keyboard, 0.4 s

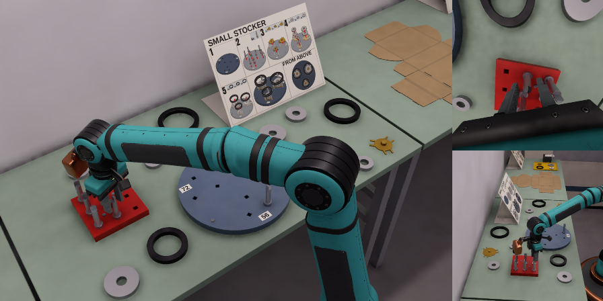R -323 1017 861, 0 100 0, -51 0 -86, 36. Camera 1899, -1 69 72, 100 2 0

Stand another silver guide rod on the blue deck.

> f5 w1
